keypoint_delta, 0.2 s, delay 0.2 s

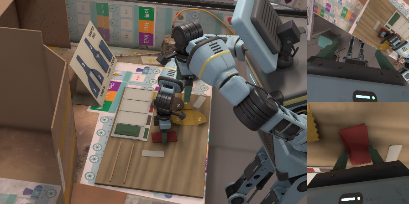R 84 1464 1462, 1 100 -1, 11 -1 -99, 59. L 124 925 1154, 0 100 0, -16 0 99, 110. Base. Camera 2251, 2 65 76, 100 -3 0

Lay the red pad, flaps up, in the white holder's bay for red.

R498468504509500495489500503 B500500500
